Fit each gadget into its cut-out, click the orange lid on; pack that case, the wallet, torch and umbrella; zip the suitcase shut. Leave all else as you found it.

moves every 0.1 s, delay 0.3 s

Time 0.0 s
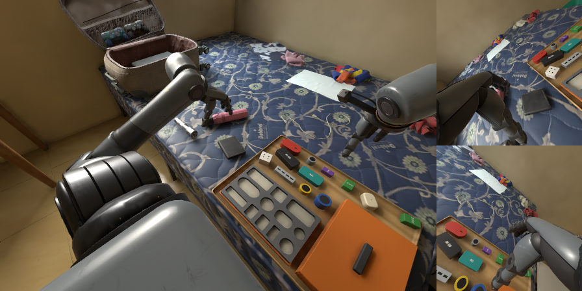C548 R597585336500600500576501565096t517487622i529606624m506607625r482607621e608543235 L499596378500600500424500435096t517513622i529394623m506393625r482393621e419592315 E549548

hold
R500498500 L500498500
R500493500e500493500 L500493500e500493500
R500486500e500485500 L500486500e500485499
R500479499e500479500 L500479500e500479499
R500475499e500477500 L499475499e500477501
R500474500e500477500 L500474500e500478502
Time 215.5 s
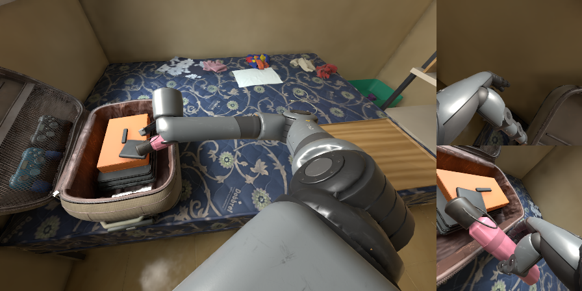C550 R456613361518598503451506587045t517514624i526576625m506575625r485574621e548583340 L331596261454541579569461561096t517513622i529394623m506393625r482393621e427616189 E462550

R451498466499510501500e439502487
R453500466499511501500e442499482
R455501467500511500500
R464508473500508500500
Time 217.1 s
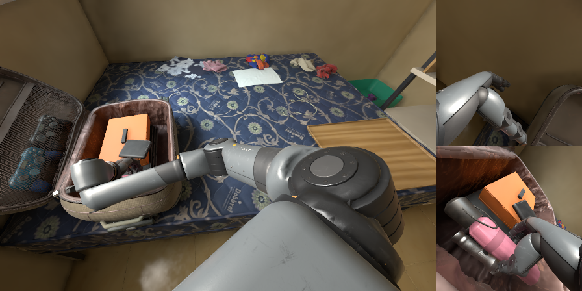C550 R418648334519598496479508598045t517514624i526576625m506575625r485574621e504593323 L331596261454541579569461561096t517513622i529394623m506393625r482393621e427616189 E462550

hold
R500499500
hold
R500500500t503531493
R500502500
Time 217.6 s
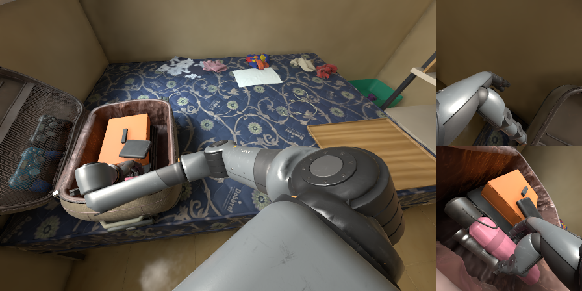C550 R418649334519598496479508598045t517514624i526576625m506575625r485574621e505593323 L331596261454541579569461561096t517513622i529394623m506393625r482393621e427616189 E462550

R500504500
R500504500
R500504499
R500504499
R500505500
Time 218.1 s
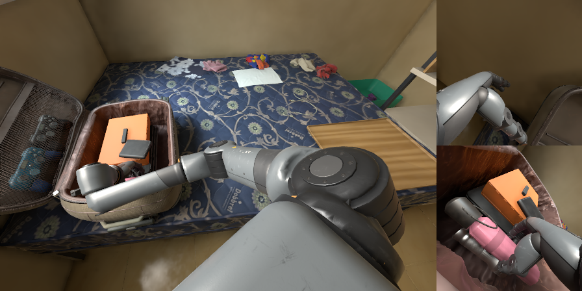C550 R418651334519598496479508598045t517514624i526576625m506575625r485574621e504594322 L331596261454541579569461561096t517513622i529394623m506393625r482393621e427616189 E462550

R500505500
R500504499
R501504499
R501499500
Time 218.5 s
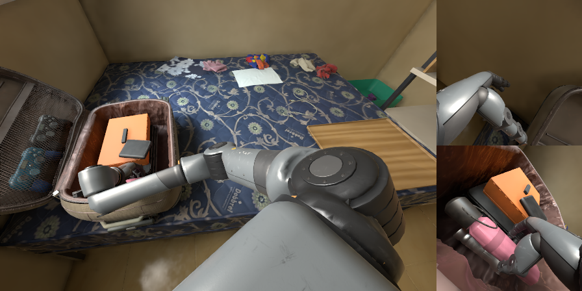C550 R418654334519598496479508598045t517514624i526576625m506575625r485574621e504595321 L331596261454541579569461561096t517513622i529394623m506393625r482393621e427616189 E462550

hold
hold
R500499500
hold
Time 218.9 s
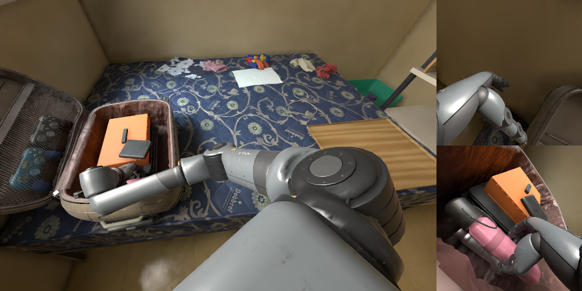C550 R418654334519598496479508598045t517514624i526576625m506575625r485574620e504595321 L331596261454541579569461561096t517513622i529394623m506393625r482393621e427616189 E462550

hold
R500500500t501516498i499492499m500495499r500498500 L498498510
R500501499t501500500i500499500m500499500r500499500 L495497521
Rt500499500i500501500m500501500r500501500 L493497528
R500500500t500499500i500502500m500502500r500502500 L493497529
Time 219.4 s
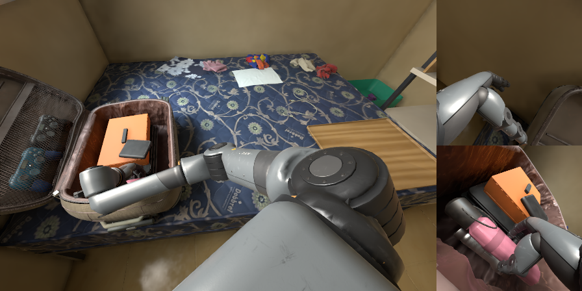C550 R418654334519598496479508598045t517514624i526576625m506575625r485574620e504595321 L331596262454541579569461561096t517513622i529394623m506393625r482393621e427616189 E462550

R501499500t499499500i500502500m500503500r500503500 L493497529e485495520
R501498500t499498500i500502500m500503500r500503500 L493497529e485494519
R500497500t500494500i501508500m500508500r499509500 L494497526
R500494500t500494500i501511500m500509500r499511500 L495497523
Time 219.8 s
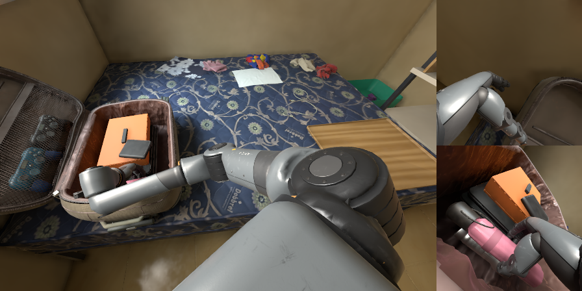C550 R418654334519598496479508598050t518511624i526578625m506577625r485575620e504595321 L328594274454541579569461561096t517513622i529394623m506393625r482393621e421615197 E462550

R500485500 L495497521
R500474500t500499500i500503500 L495497520
R500463500i500499500 L496497518
R501457500 L497498515
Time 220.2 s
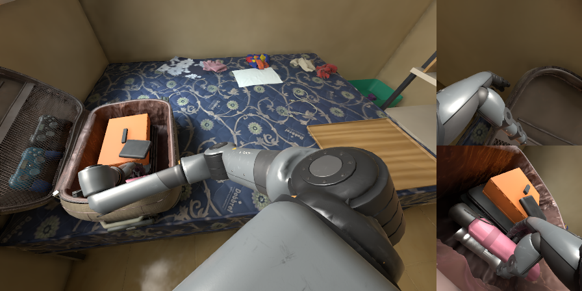C550 R418650334519598496479508598066t517506624i527589625m506587625r484586621e505594322 L325593286454541579569461561096t517513622i529394623m506393625r482393621e415612208 E462550

R500454500i500498500e497486510 L498498510
R501454501e496484510 L500498506
R507456507499499499500 L501498505i500505502
R515460513499497500500 L501498505
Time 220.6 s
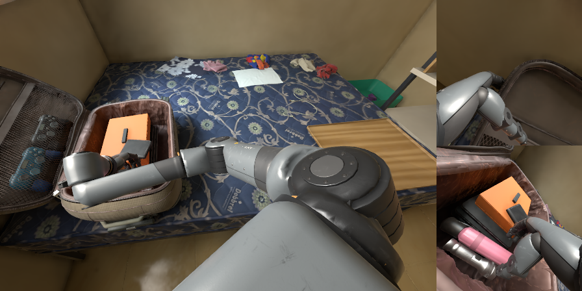C550 R418632334518598496479507598065t517506624i527588625m506587625r484587620e504590326 L323593292454541578568461561096t517513622i529390622m506393625r482393621e413611213 E462550

R527466523498493501500 L502498506i499506502
R537473532496488501500 Li499507503
R543479538495486501500e552494524
R545482539495486501500e555492520 L501498505i499507503
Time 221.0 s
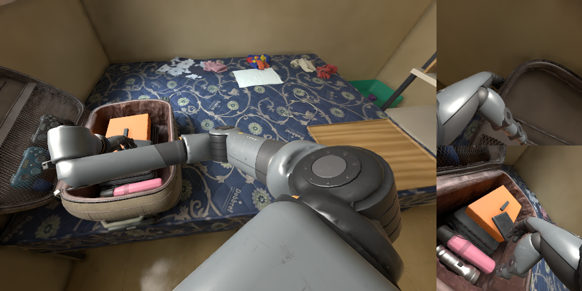C550 R422617338518598496475508597065t517506624i527587625m506587625r484587620e506586330 L323593292453541578568460562096t517513622i529390622m506393625r482393621e413611213 E462550

R544483538496486501500e554492514 Li499509503
R544483539496486502500e553490509 L501498505i499510504
R544484539496487502500 Li499510504
R545484540496487501500 Li499509503
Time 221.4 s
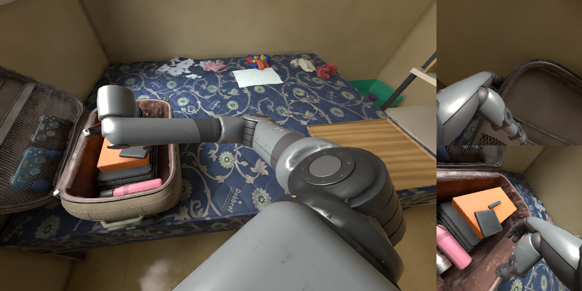C550 R443606356517598494453513587065t517506624i527587625m506587625r484587620e534583341 L323593292453541578568460562096t517513622i529390622m506393625r482393621e413611213 E462550

R545483540495486501500
R544483539495486502500 Li499509503
R542485538496487502500
R538486535497488501500 L502499506
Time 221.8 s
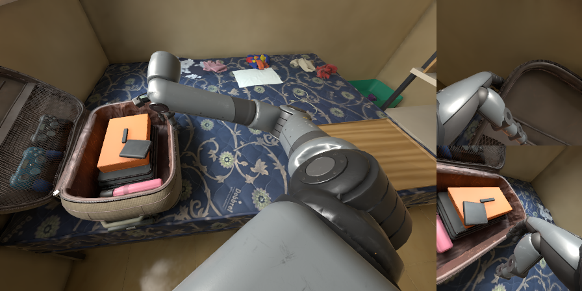C550 R460599371516598492438516577065t517506624i527587625m506587625r484587620e550579343 L323593292453541578568460562096t517513622i529393623m506393625r482393621e413611213 E462550

R530489527497491501500
R520493518498494501500
R510497510499497500500
hold
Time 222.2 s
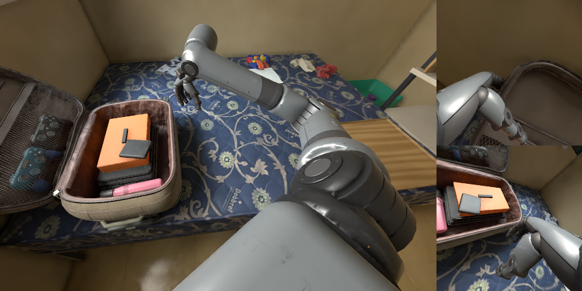C550 R478592387515598489423518561065t517506624i527587625m506587625r484587620e566572341 L323593292453541578568460562096t517513622i529394623m506393625r482393621e413611213 E462550

hold
Li499509503
hold
hold
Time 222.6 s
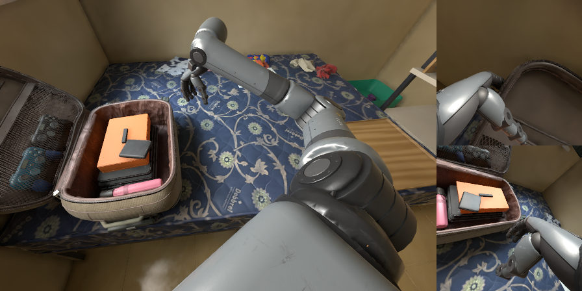C550 R481591389515598489421519559065t517506624i527587625m506587625r484587620e567572341 L323593292453541578568460562096t517513622i529394623m506393625r482393621e413611213 E462550

R501502502
R501503503
hold
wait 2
Rt514513500i499494500m500512500r499509500
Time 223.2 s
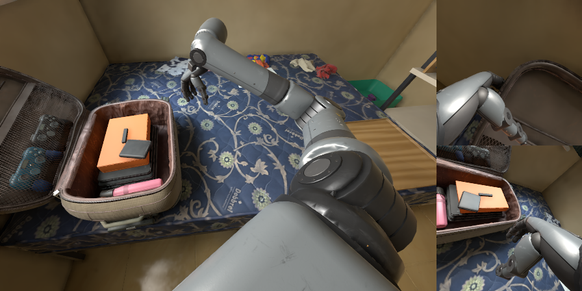C550 R481591389515598489421519559065t517506624i527587625m506587625r484587620e567572341 L323593292453541578568460562096t517513622i529394623m506393625r482393621e413611213 E462550

Rt514518501r499512499
Rt514524498m500512500r499512499
Rt512527493m500512498r499512498
Rt510527491m500512498r499512497 Li499508503
Rt509525489m500512498r499512497
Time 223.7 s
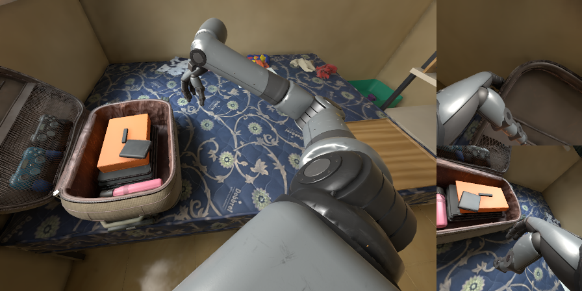C550 R481591389515598489421519559052t531522624i527582625m506599625r483598620e567572341 L323593292453541578568460562096t517513622i529394624m506393625r482393621e413611213 E462550

Rt506523488m500512497r499512496
Rt505520487m500512496r499512495
Rt504517488m500512495r499511495
Rt504511492m500512495r499511494 Li499507502
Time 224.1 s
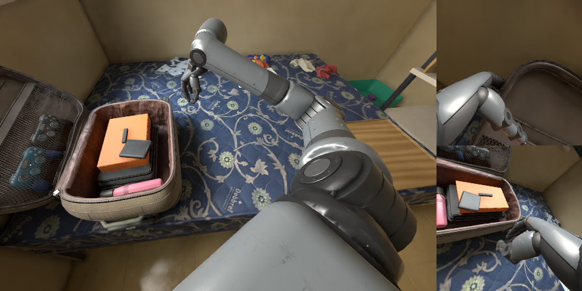C550 R481591389515598489421519559028t543553613i527581625m506614623r481613617e567572341 L323593291453541578568460562096t517513622i529395624m506393625r482393621e413611213 E462550

Rt504506495m500512495r499511493 Li499506502
Rt505503497m500511494r499511493
Rt505502497m500510494r499508494 L503498508t500497501i500504501m500503500r500503500
Rt505501497m500508495r499506496 L507494508499502504500t500492502i500501501m500508500r501508500e498499498
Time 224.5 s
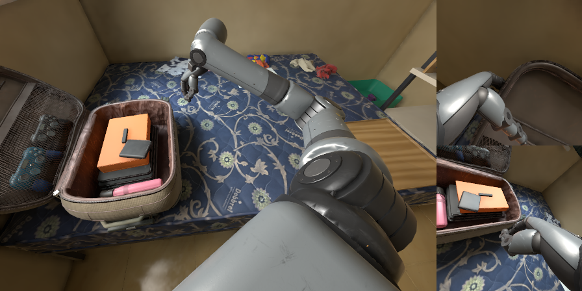C550 R481591389515598489421519559019t548570601i527581625m506629617r480627609e567572341 L323593291453541578568461562096t517513622i529395624m506393625r482393621e413611213 E462550

Rt505501497m500506497r500504497 L513489509498502507500t500489502i500501501m500512500r501512500e500500496
Rt505501497m500504498r500503498 L520483510497501511500t500492501i500501500m500512500r501512500e502501496
Rt505501497m500504498r500503498 L527477511496501515500t500495500m500505500r500505500e504503495
Rt505501497m500504498r500503498 L533475512496502518500t500497500m500504500r500504500e504503493
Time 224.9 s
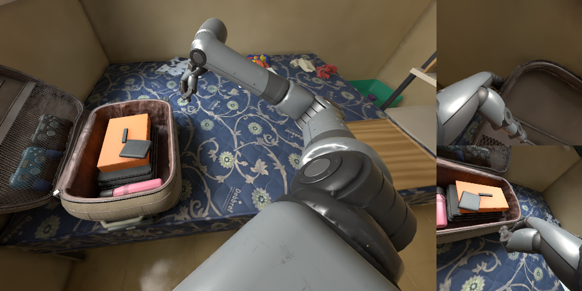C550 R481591389515598489421519559023t554572597i527581625m506640610r479637603e567572341 L325591292451540578570465562094t517506624i529391622m506400625r483401621e414611212 E462550

Rt505501496m500504497r500503498 L538476514495502519500t500497500e505503492
Rt504502496m500504497r500503498 L541478514495502520500t499500500m500501500r500499500e505503492
Rt504502496m500504497r500503497 L543482515495502520500t500493501i499508503m500501500e504503492
Rt504502496r500503497 L544486515495502520500t500483501i499513504m500504500e502502492
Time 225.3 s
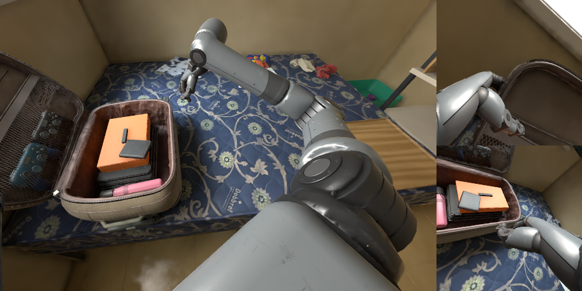C550 R481591389515598489421519559024t560573594i527581625m506645608r479640601e567572341 L335582294443533575575483564085t517501624i529391622m506407625r483407621e415612210 E462550

Rt503502496m500503498 L545489514494502520500t501471499i499519505m500508500e502501492
Rt503502496m500503497 L545493512494502520500t501474498i499517504e501500491
Rt503502495m500503497 L545497513494502520500t501483496i499515501m500509499r500502500e500500492
R500501501t503502496 L544501511494502520500t499522500i500503497m500494500r500503500e500499491
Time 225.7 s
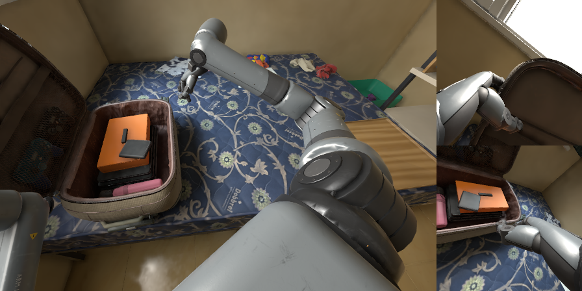C550 R481591389515598489421519559024t566575588i527581625m506650604r478644597e566572341 L356572299435519573576515564062t517485625i528401626m506412625r483406621e417613205 E462550

Rt503502495 L545503505495502520500i501495495e499499489
R499499499t503502496 L545506501495502520500i501493497e499498488
Rt503502495 L544509501494502519500t500510499e498498489
R499500500t503502495 L542513502493502519500i500499501
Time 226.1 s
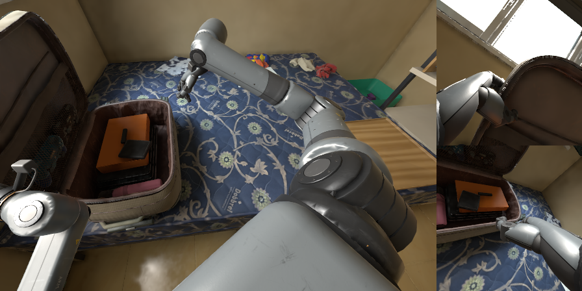C550 R481592389515598488421519559023t569577584i527581625m506653601r478644597e567572340 L373571302432507573570539560050t517481624i527415626m506414624r483408621e417613202 E462550

Rt502502495 L542516502493502520500
Rt502502495 L541520502494502519500
R500499499t502503495 L539523503494502519500t500498500
Rt502503495 L536525505493502519500t499496501
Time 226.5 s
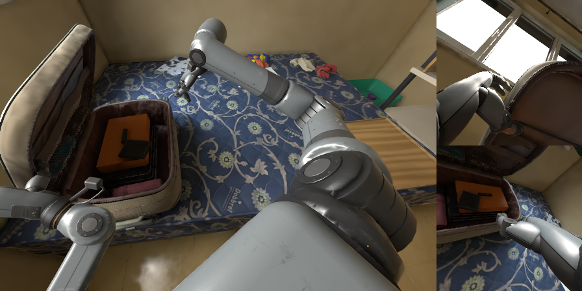C550 R480592389515598488421519559020t573580577i527581625m506653601r478644597e566572340 L394576303434493575554566553074t517500623i528409625m506409625r483409621e416612197 E462550

R501500500t501503495 L534527505493502519500
Rt501502495 L530527505493501517500t499495501
L526527504494501516500t499493501
L522525502495501514500t499492501
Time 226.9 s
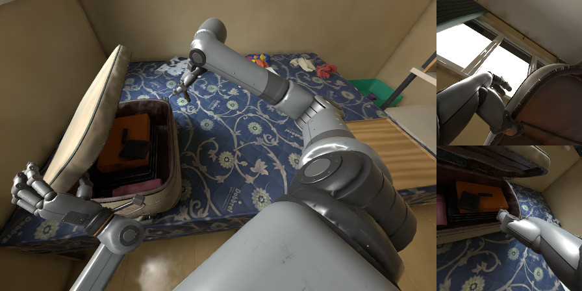C550 R481592389515598488421519559017t575584571i527581625m506653601r478644597e566572340 L411587306439483578534583545076t517502623i528409625m506409625r483409621e416613198 E462550

L518524501495501513500t499491501
L515523501495500512500t499490501
R501499499 L513522500495500511500t498490501
L511518499496500509500t498489500
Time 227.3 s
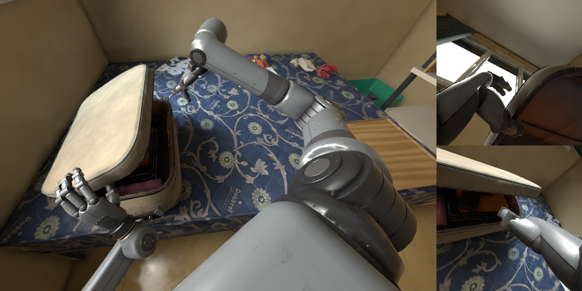C550 R481592389515598488421519559016t576585567i527581625m506653601r478644597e567572340 L421598309444476579514591538076t518502623i528409625m506409625r483409621e417613201 E462550

L509515499496500508500t498489500
Rt501500500 L507513499496500507500t498489500
L506513499497500506500t498489500
L506513498497500506500
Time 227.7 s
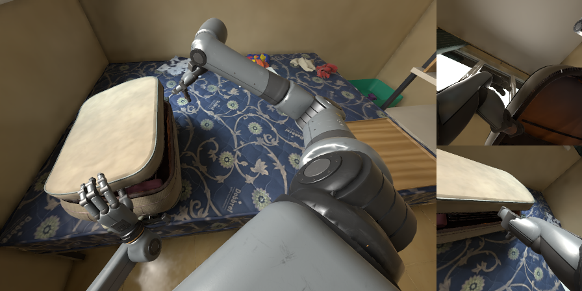C550 R481592389515598488421519559016t576585567i527581625m506653601r478644597e567572340 L425606310447473580502594533074t517500623i528409625m506409625r483409621e417613203 E462550

L506513498497500506500
L505510497498500504500
L503506495499500502500
L502505493
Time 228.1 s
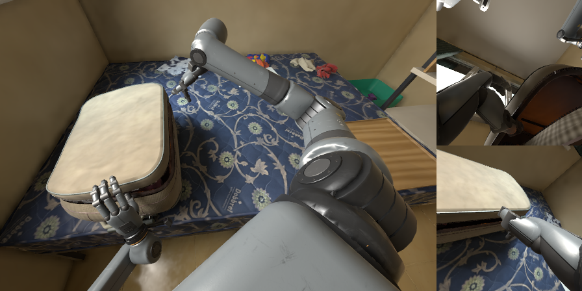C550 R481592389515598488421519559016t577585567i527581625m506653601r478644597e567572340 L428613311450471582491595528072t517498623i528409625m506409625r483409621e418614206 E462550

L502505492
L502504492t497490501
R500499499 L502504491
L502505490t497493500
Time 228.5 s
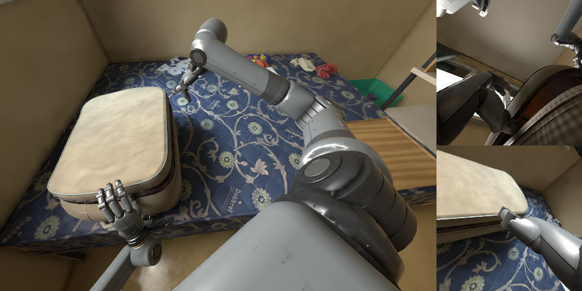C550 R481592389515598488421519559016t577585567i527581625m506653601r478644597e567572340 L429616310451470582490595528072t517497623i528409625m506409625r483409621e418614206 E462550

L502505491499500500500
L501504493t499496499
L501503494t499496500
Rt499500500 L501504494t499498500
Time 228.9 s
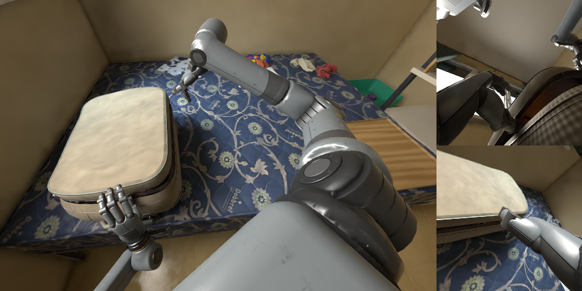C550 R481591389515598489421519559016t577585567i527581625m506653601r478644597e567572340 L429619308451471582490596527069t515494624i528409625m506409625r483409621e418614205 E462550

L501505494t500499500
L500504495t501500500
L501504495
L502504493t501502500
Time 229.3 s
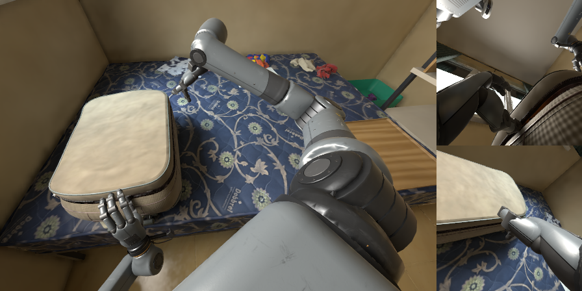C550 R481591389515598489421519559016t576585567i527581625m506653601r478644597e566572340 L430620305451471582490596527068t514493624i528409625m506409625r483409621e419614203 E462550

L502503492t501505500
Lt501505500
hold
hold
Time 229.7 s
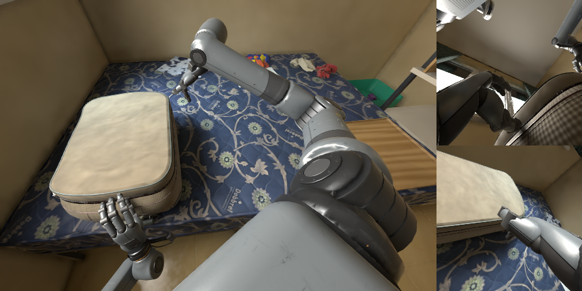C550 R481591389515598489421519559016t576585567i527581625m506653601r478644597e566572340 L430622303451471582490596527068t516494624i528409625m506409625r483409621e419614202 E462550

Lt500502500
L501500499500499499500
L503500493499495497500t501502499
L504498486498490494500
L504496480497485491500
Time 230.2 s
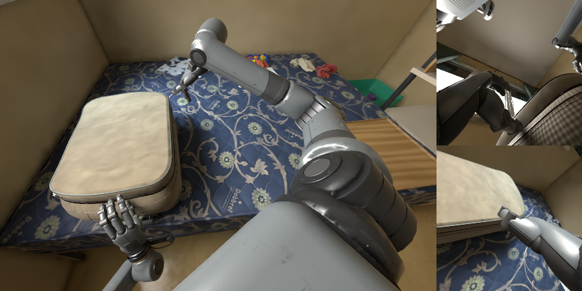C550 R481591389515598489421519559016t576585567i527581625m506653601r478644597e567572340 L430622302451471582490596527071t516496624i528409625m506409625r483409621e419614201 E462550

L501494477496481489500
L493491479496479487500
L484489484496479487500
L478488486496479488500
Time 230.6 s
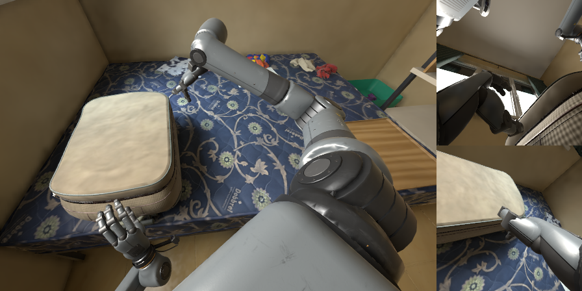C550 R481591389515598488421519559016t576585567i527581625m506653601r478644597e567572340 L431621295434481573496597522072t517498623i528409625m506409625r483409621e426617194 E462550

L476488487496478488500
L476487488496478487500
L476487488496479487500
L476487489496479487500e530506501
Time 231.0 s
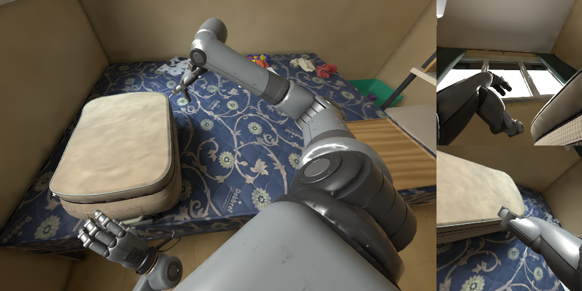C550 R481591389515598488421519559016t576585567i527581625m506653601r478644597e567572340 L423617287413500549509598516073t517498623i528409625m506409625r483409621e434619189 E462550

L474487489495479487500e534507505
Rt501500500 L474486488495479488500
L474487488496479488500
L474487489496479488500
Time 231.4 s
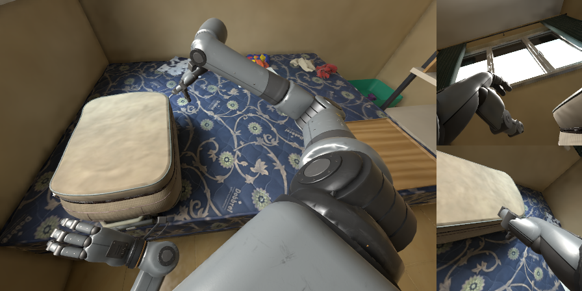C550 R481591389515598488421519559016t576585567i527581625m506653601r478644597e567572340 L413613282404518522522596515073t517498623i528409625m506409625r483409621e442621189 E462550

L475488489496480489500
L480490492497485491500
L487493495498490494500
L494497497499495497500
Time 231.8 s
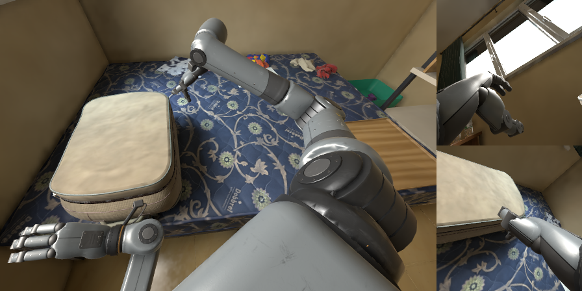C550 R481591389515598489421519559016t577585567i527581625m506653601r478644597e567572340 L400607274409539486536591518073t517498623i528409625m506409625r483409621e452623198 E462550

hold
hold
L500500500
hold
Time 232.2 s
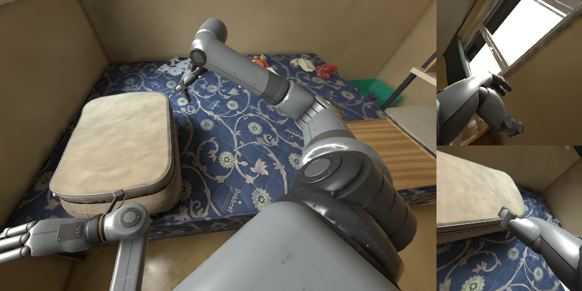C550 R481591389515598489421519559016t577585567i527581625m506653601r478644597e567572340 L396605272415546473541589521073t517498623i528409625m506409625r483409621e453623202 E462550

hold
L500499499
L499499499
Rt499500500
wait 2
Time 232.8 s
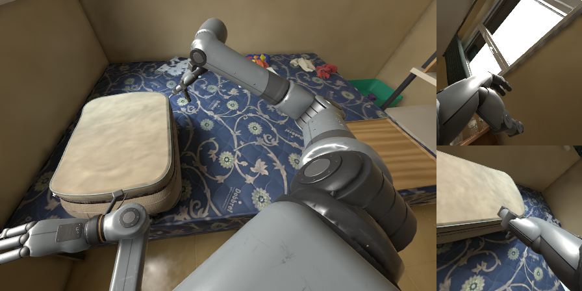C550 R481591389515598489421519559016t577585567i527581625m506653601r478644597e566572340 L395605271415546473541589521073t517498623i528409625m506409625r483409621e453623202 E462550

B500500503
B500500511
B500500523
B500500536
R498500499 L499500499 B500500547
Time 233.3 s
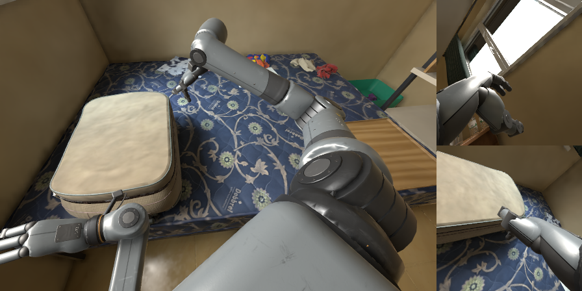C550 R481591389515598488421519559016t576585567i527581625m506653601r478644597e566572340 L395605271415545473541589521073t517498623i528409625m506409625r483409621e452623202 E462550

B500500556
L500500499500499500500 B500500563
R499499500 L500500499 B500500568
B500500573
